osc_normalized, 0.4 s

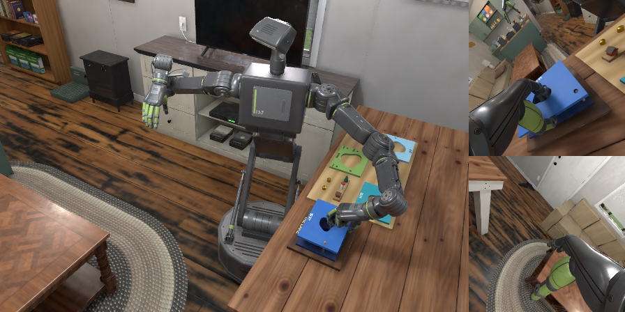R 301 -419 1089, 0 0 -100, 100 0 0, 96, tips 15 -12 123, 21 106 124, 4 106 125, -13 107 122, -28 104 102. L 520 345 911, -2 -9 -100, 25 96 -10, 42, tips 16 -22 124, 23 -79 126, 6 -78 125, -10 -43 56, -22 -42 51. Base. Camera 1463 194 1829, -79 -20 -58, -26 96 2

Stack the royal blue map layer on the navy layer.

[0.000, 0.000, 0.000, 0.000, 0.000, 0.000, -1.00, 0.000, 0.000, 0.000, 0.000, 0.000, 0.000, 0.000, 0.000, 0.000, 0.000, 0.000, 0.000, 0.000, 0.000, 0.000, -0.004, -0.004, -0.079, -0.001, -0.034, 0.000, 0.44, 0.000, 0.000, 0.000, 0.000, 0.000, 0.000, 0.000, 0.000, 0.000, 0.000, 0.000, 0.000, 0.000, 0.000, 0.000, 0.000, 0.000, 0.000]
